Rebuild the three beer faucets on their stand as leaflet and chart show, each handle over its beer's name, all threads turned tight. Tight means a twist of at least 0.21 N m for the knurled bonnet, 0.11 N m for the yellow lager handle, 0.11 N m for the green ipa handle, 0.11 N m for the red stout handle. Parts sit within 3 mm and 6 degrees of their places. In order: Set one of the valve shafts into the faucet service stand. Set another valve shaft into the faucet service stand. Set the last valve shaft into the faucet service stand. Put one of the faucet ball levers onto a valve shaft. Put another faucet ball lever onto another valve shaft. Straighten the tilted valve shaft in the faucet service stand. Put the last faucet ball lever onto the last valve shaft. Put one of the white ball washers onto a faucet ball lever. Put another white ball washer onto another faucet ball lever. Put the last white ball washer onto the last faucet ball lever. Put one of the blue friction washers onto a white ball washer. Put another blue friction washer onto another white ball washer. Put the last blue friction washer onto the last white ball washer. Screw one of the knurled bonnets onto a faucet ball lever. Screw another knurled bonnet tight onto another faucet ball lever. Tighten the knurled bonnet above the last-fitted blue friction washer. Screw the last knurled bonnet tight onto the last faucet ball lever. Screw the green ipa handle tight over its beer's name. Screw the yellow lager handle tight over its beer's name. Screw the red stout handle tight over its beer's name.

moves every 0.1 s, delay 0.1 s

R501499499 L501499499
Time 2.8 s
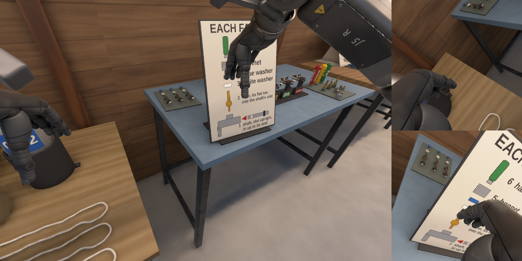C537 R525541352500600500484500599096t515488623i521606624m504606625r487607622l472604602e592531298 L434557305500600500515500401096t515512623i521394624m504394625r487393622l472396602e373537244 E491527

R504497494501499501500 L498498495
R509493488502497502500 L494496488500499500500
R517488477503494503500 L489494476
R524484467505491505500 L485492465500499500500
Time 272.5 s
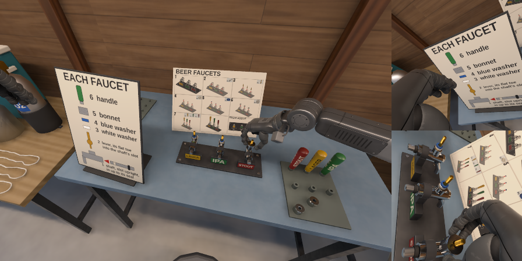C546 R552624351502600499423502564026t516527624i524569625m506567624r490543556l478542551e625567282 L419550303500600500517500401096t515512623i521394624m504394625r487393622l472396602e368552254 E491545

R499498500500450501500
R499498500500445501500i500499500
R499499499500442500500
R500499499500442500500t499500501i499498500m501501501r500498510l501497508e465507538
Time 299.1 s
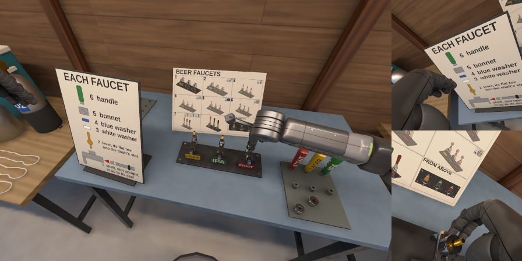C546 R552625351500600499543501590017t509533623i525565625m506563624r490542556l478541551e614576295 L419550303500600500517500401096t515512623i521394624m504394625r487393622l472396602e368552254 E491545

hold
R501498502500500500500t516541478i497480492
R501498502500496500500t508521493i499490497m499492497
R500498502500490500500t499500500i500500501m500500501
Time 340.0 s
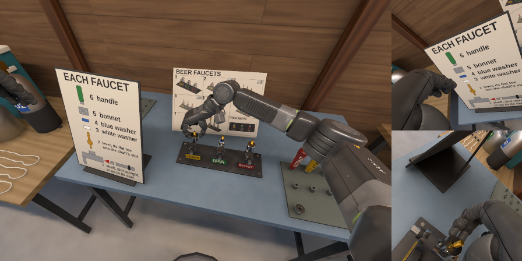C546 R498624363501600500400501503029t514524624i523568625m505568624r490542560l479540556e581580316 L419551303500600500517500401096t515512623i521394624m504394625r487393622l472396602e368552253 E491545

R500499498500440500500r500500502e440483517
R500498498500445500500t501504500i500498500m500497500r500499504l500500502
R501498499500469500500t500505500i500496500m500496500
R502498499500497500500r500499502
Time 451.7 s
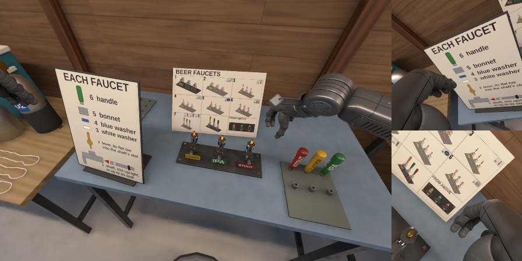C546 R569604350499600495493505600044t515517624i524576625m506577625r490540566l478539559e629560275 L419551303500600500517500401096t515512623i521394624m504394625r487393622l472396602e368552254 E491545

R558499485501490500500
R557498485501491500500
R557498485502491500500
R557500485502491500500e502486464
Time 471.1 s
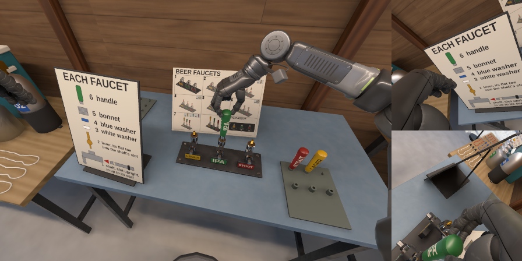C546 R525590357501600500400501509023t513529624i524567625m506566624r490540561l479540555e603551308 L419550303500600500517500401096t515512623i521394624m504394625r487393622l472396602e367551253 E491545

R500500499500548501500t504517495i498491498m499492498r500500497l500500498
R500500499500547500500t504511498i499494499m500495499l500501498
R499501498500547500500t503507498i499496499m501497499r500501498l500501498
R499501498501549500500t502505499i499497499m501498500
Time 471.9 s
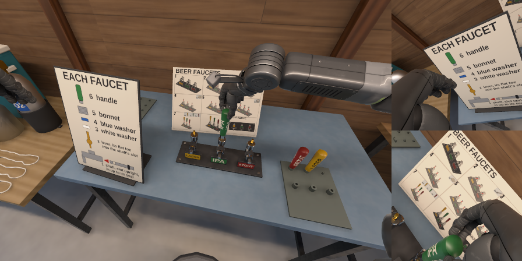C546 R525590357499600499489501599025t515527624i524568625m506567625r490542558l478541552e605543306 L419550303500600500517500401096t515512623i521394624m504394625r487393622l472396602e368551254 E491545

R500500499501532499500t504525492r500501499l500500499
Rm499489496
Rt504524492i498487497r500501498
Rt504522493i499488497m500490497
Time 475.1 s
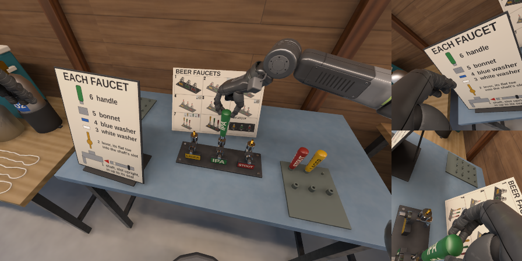C546 R525590357500600499423501563024t513528624i524568625m506566624r490541558l479540552e610549302 L419550303500600500517500401096t515512623i521394624m504394625r487393622l472396602e368552253 E491545

R499501498500551500500t504505499i499496499m501500500l500501499
R499501498501553500500t504509498i499494499m500498500r500501499
R499501498501556500500t504514496i499492498m500496498
R499500499501556499500t503513496m500495498
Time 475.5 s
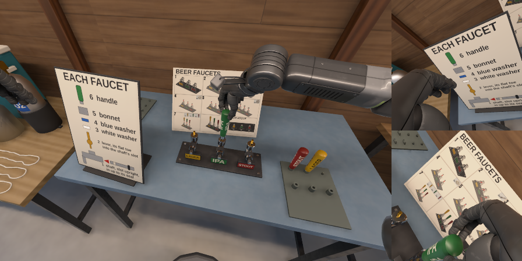C546 R525590357499600499481500598025t514527624i524568625m506567625r490542556l478541551e607546305 L419550303500600500517500401096t515512623i521394624m504394625r487393622l472396602e368552253 E491545

R499500499500537499500t501505499i499497499m500498499
R499500500500510499500t500499500i500501500m500501500
R500500500500477500500t501498500i500502500m500502500e516499489
R500500499500455500500t501498500i500502500m500502500
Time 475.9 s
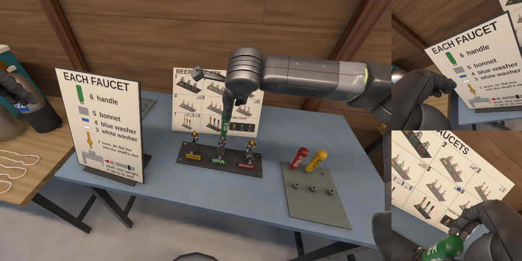C546 R525591356499600499518501598028t513526624i524569625m506568624r490542556l478541551e598544311 L419550303500600500517500401096t515512623i521394624m504394625r487393622l472396602e368552253 E491545

R502499499500445500500i500502500m500502500
R502499499501446500500i500501500
R501498500501449501500
R500498501500451501500t500499500m500499500r500499502l500499501
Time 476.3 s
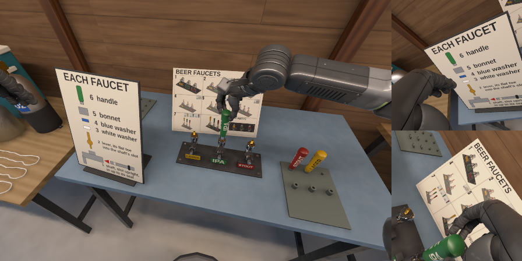C546 R525591356501600499450501586031t514525624i524571625m506571624r490542556l478541551e608547304 L419551303500600500517500401096t515512623i521394624m504394625r487393622l472396602e367552253 E491545

R500498501500452501500t500498500m500500501
R500499501500452501500r500497503l501498503
R500499500500452501500r500497503l501499505
R500499500500449500500r500500506
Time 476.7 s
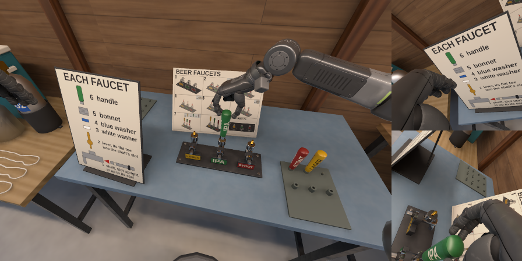C546 R525591357501600499407501538033t514523624i524571625m506571625r490540559l479539554e609551303 L419551303500600500517500401096t515512623i521394624m504394625r487393622l472396602e368552253 E491545

R500498499500445500500r500501504l500500502
R500499499500441501500r500501503l500500502
R500499499500439501500r500500502e453501529
R500499499500450500500t501504501i500496500m500496500r500500502l500500503
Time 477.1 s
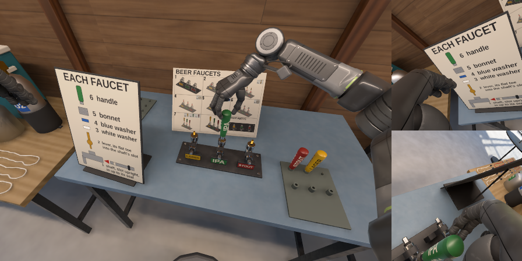C546 R525591357500600499407500464033t514523624i524571625m506571625r491540564l479539558e598555311 L419551303500600500517500401096t515512623i521394624m504394625r487393622l472396602e368552253 E491545

R500498499500476499500
R501499498500508499500t501501500i500499500m500499500
R502499498501536499500t501515496i499493498m500493497r500500499l500500499
R503500498501553500500t503529489i498486496m500487494r500500497l501500497e545498474
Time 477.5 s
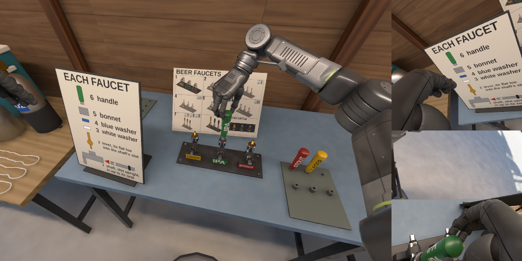C546 R525591357500600499416500445028t515525625i524568625m506568625r491540566l478539560e590555316 L419551303501600500517500401096t515512623i521394624m504394625r487393622l472396602e368552253 E491545

R502500499501560500500t504534487i498484495m500485494
R501499499500559500500t505530488r500500497l501501497
R500499498500555501500t504528489r500500497
R500500498501552501500t504524492i497487497m499488496l500500498
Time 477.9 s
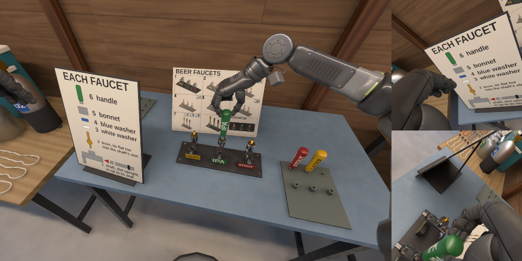C546 R525590357501600499402501520023t514528624i525567625m506566624r491540562l479540556e605553307 L419550303500600500517500401096t515512623i521394624m504394625r487393622l472396602e368552253 E491545

R500500498501549500500t504519494i498490497m499490497r499500497l500500498
R500500498501548500500t503515496i498492498m500493498l500500498e503486496
R499500498500548500500t502508498i499495499m500496499r500501497l500501498
R499500498500550500500t502506499i499496499m500497499l500501498e488494511
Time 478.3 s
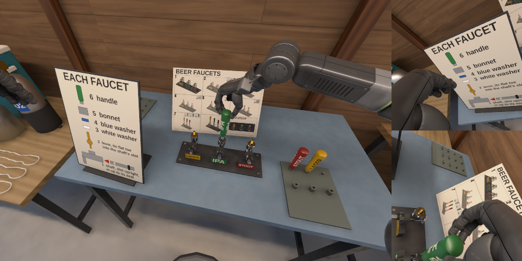C546 R525591357500600499435500576025t515528624i524568625m506566625r490540559l479540554e610549302 L419550303500600500517500401096t515512623i521394624m504394625r487393622l472396602e368552253 E491545

R499501498500553500500t502506499i499495499l500501498
R500501498501557500500t502510498i499494499m500495499r499501499
R500500498501556499500t503516496i499491498m500492498e461490527
R500500499501539499500t503518495i498490497m500491497r500502499
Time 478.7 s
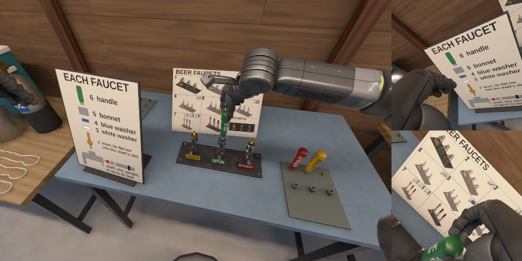C546 R525591357499600500502500600025t515527624i524568625m506566625r490541557l478541552e603547308 L419551303500600500517500401096t515512623i521394624m504394625r487393622l472396602e368552253 E491545

Rt503516495m500492497
Rt503515496i498491498m500493497r500501499
Rt503514496i499492498
Rt503516496i499491498
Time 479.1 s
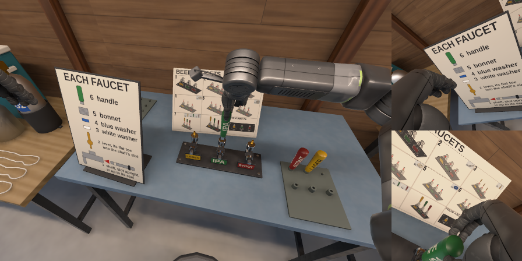C546 R525591357499600500526500597025t515527624i524568625m506566625r490543556l478541551e596545312 L419551303500600500517500401096t515512623i521394624m504394625r487393622l472396602e368552253 E491545

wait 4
Rt501515496
hold
hold
hold
R500500499500497500500t501510498i499494499m500496499
R500500499500490500500t500503500i500498500m500499500
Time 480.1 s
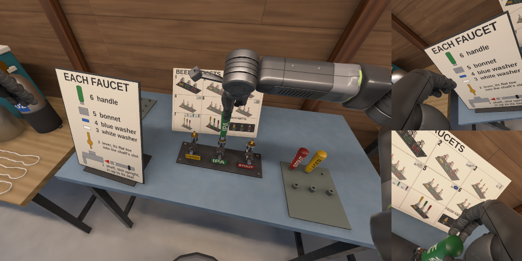C546 R525591357499600500526500597025t515527624i524568625m506566625r490543556l478541551e596545313 L419551303500600500517500401096t515512623i521394624m504394625r487393622l472396602e368552253 E491545

R500500499499471500500t500499500i500501500m500501500
R500500499499452500500t500499500i500501500m500501500
R501500499500444500500t500498500i500502500m500501500e533507475
R501499499501446501500i500502500m500501500e528503477
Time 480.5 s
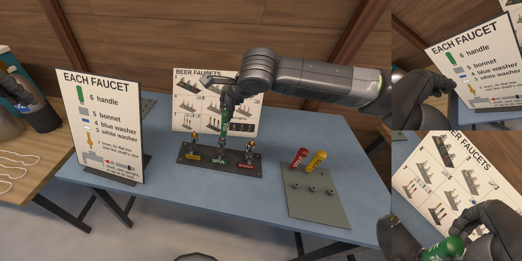C546 R525591356500600499482501598029t515525624i524569625m505568625r490543556l478541551e603547308 L419551303500600500517500401096t515512623i521394624m504394625r487393622l472396602e368552253 E491545

R501498500501449501500
R500498500500451501500m500500499
R500498500500452501500i500499500
R500499500500453501500e495507505
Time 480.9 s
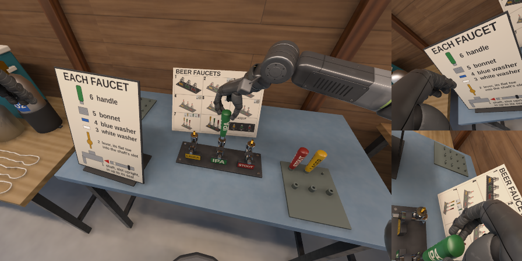C546 R525591357501600499423501564031t515524624i524571625m505569625r490543556l478541551e610549302 L419550303500600500517500401096t515512623i521394624m504394625r487393622l472396602e368552253 E491545

R500499500500452501500
R500499500500448500500e478505518
R500499500500443500500
R500498500500440501500
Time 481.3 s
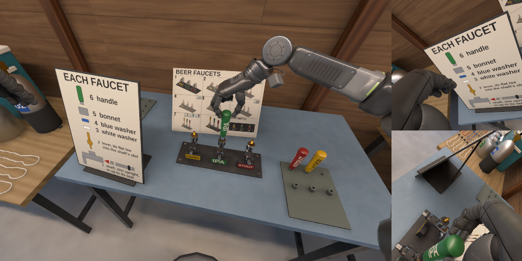C546 R525591357501600499400501501030t515524624i524570625m505569624r490543556l478541551e606552306 L419551303500600500517500401096t515512623i521394624m504394625r487393622l472396602e368552253 E491545

R500499499500439501500e453503529
R500498498500454500500t500501500i500499500m501500501r500497510l501498508
R500498498500479499500t501512498i499494499m501497500r500498509
R502499498500511499500t502527491i498486496m500489496r500499505l500499504
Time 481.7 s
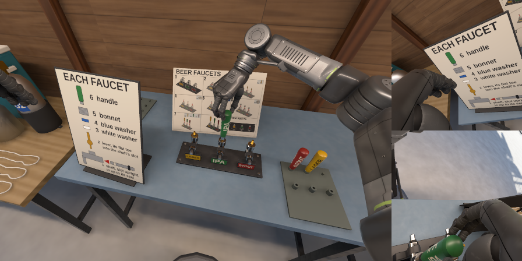C546 R525591357500600499423499436030t515524624i524569625m506569625r490540561l479540556e590553316 L419551303500600500517500401096t515512623i521394624m504394625r487393622l472396602e368552253 E491545

R502500498501538499500t504537484i498482494m499484493r500501497l500500498e532498484
R502500498501554500500t504533487i498484495m499487495r500500497
R501499498501561500500t505531488r500500497l501501498
R500500499500559501500t505527490i497485496m500489496r500500497l501501498e535490473
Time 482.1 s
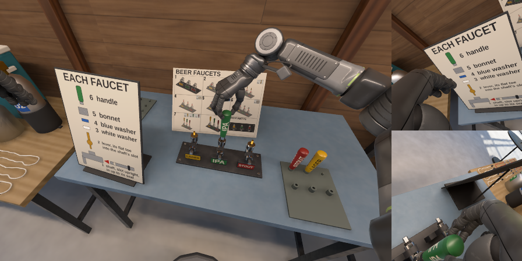C546 R525591357501600500402501483023t513529624i524567625m505566624r490541561l479539556e598553311 L419551303500600500517500401096t515512623i521394624m504394625r487393622l472396602e367552253 E491545

R499500499500554501500t505521493i498489497m501492497l501501498
R500500499501549500500t504515496i498492498m501495499r500501497l500500498
R499500499501547500500t503510498i499495499m501498500l500500498
R499500499501547500500t503507498i499496499m500499500r500501498l500500498
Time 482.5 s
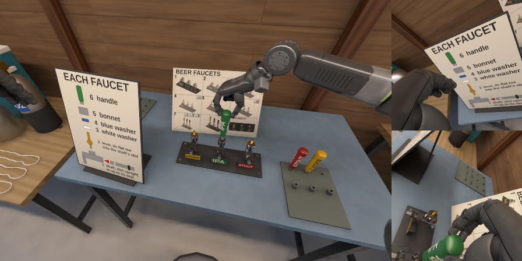C546 R525591357500600499415501552025t514528624i524568625m506567624r490541558l479540553e610549303 L419550303500600500517500401096t515512623i521394624m504394625r487393622l472396602e368552253 E491545

R500500498500548500500t503506499m500499500r499501499l500501499
R500501498500550500500t503508498
R500501499500553499500t503513497i499492498m500495499
R500501499500557499500t503520494i498489497m500492497
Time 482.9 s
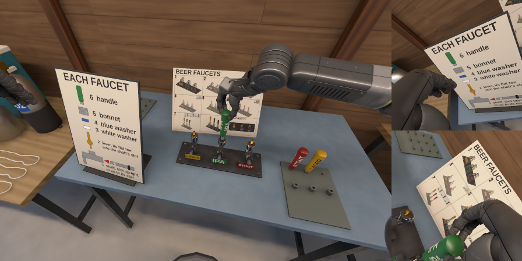C546 R525591357499600499465500594025t515527624i524568625m506568625r490542557l478541552e609545303 L419550303500600500517500401096t515512623i521394624m504394625r487393622l472396602e368552253 E491545

R500500499500554499500t503516496i498491498m500493498
R500500499501534499500t501505499i499497500m500498500
R500500500500506499500t500499500i500501500m500501500
R501500499500475499500t500498500i500502500m500502500
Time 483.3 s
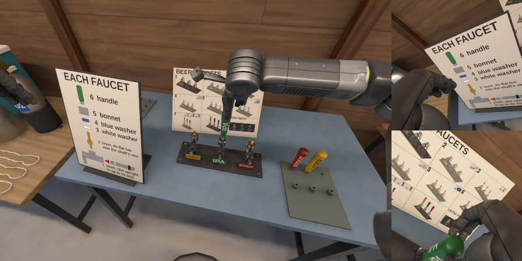C546 R525591356499600500522500598026t514527624i524568625m506567625r490542557l478541552e598542311 L419551303500600500517500401096t515512623i521394624m504394625r487393622l472396602e368552253 E491545

R501500499499453499500t501498500i500503500m500503500e531507479
R502500499500445500500
R502499500500447500500
R501499500500449500500t500499500r500499502l500499502
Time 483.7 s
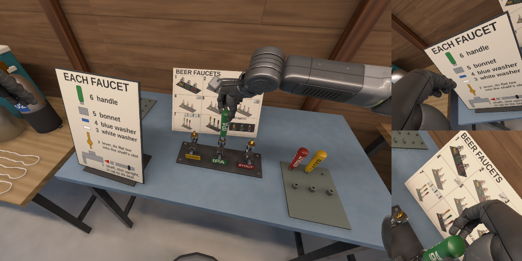C546 R524591356500600499464501593031t515525624i524571625m506571625r490542557l478541552e606545305 L419551303500600500517500401096t515512623i521394624m504394625r487393622l472396602e368552253 E491545

R500498501500451501500r500499504l501498502
R500499501500452501500t500499500l501498503
R501498501500452501500t500499500l501498503
R501498500500452501500m501500500r500500502l500500502
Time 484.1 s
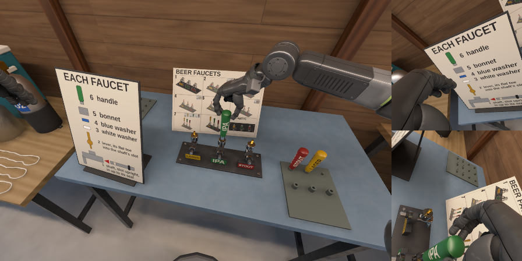C546 R525591357501600499414501551032t515524624i524571625m506571625r490541560l479539555e610549302 L419551303500600500517500401096t515512623i521394624m504394625r487393622l472396602e368552253 E491545

R500499500500449501500r500500502l500500502
R500499499500444500500r500500502
R500499499500440500500r500500502l501500502
R500498499500439500500r500500502e452500529 Le500501500
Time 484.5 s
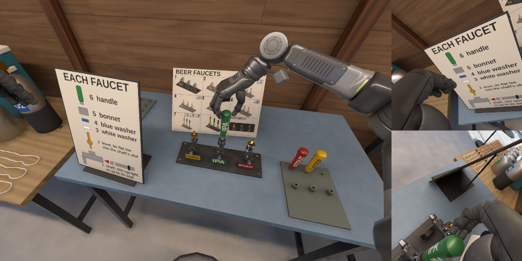C546 R525591357501600499402500481033t515523624i524571625m507571625r490541563l478539557e602554309 L419551303500600500517500401096t515512623i521394624m504394625r487393622l472396602e368552253 E491545

R500498499500453500500t500504500i500495500m500496500r500499503l500500502
R500498499500479500500
R501499499500511499500t500504500i500495500m500495500l500500501
R502500498501538499500t501508498i499496499m500498499
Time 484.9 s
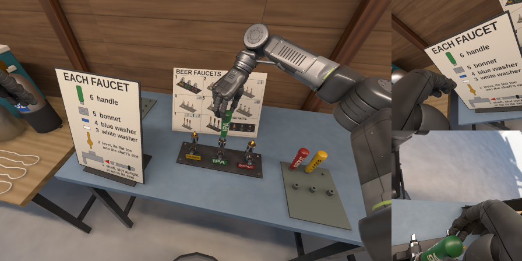C546 R525591357500600499422499437028t515525624i524568626m507567625r490540566l478539559e589554317 L419551303500600500517500401096t515512623i521394624m504394625r487393622l472396602e368552253 E491545

R503500498501554499500t503525492i498488496m499490496r500501498l501501498e545496474
R502500498500560500500t506539483i497481493m499483492r500500497
R501500499500559501500t507540482i497479493m499482492r500500497l501501497
R500500498501555501500t507540481i497478492m499480491r500500497
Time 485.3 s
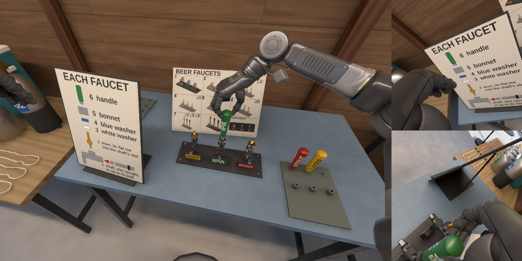C546 R525591357501600499400501503024t513528624i524567625m506566624r490540564l479540558e602553309 L419550303500600500517500401096t515512623i521394624m504394625r487393622l472396602e368552253 E491545

R500500498501551501500t507538482m499481492r500500497l500500498
R500500498501549500500t506534485i498480493m499483493r500500497l500500498e511486489
R500500498500548500500t506529489i498483495m500486495r500500497l500500498
R499500498500548500500t505523492i498486496m500489496r500501497l500501498
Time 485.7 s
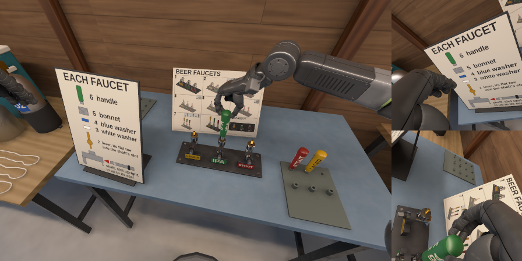C546 R525591357500600499425500566023t513528624i524567625m506566625r490540560l479540555e610549302 L419551303500600500517500401096t515512623i521394624m504394625r487393622l472396602e368552253 E491545

R499501498500550500500t505520494i498488497m500490497r500501497l500501498
R499501498501553500500t504518495i498489497m499491497l500501498
R499501498501557499500t504517495m499492497r500501498l500501498
R499500498500555499500t504516496i499490498
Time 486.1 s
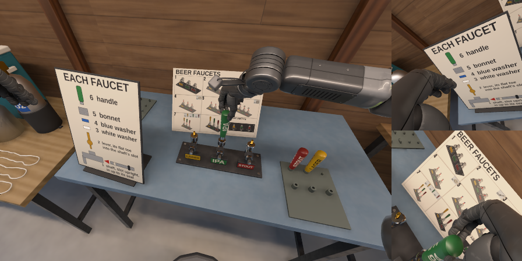C546 R525591357499600500485500599024t514527624i524568625m506566625r490541557l478541552e606546305 L419551303500600500517500401096t515512623i521394624m504394625r487393622l472396602e368552253 E491545

R500500499500536499500t504520495i499488497m500491497r500502499
R500500499t505527490i498484495m500487495
Rt505529490i498484495
Rt505527490i498485495m500488495
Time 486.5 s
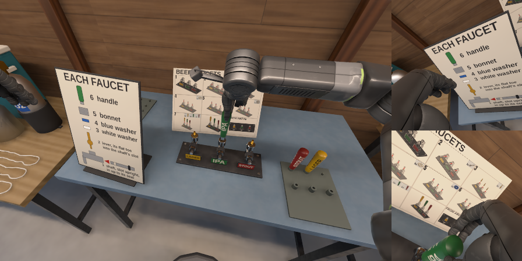C546 R525591356499600500526500597024t514528624i524567626m506566625r490543556l478542551e596544312 L419551303500600500517500401096t515512623i521394624m504394625r487393622l472396602e368552253 E491545

Rt505525491
Rt505524492i498486496m499489496
Rt505523492m499490496
Ri498487496
Rt504522493
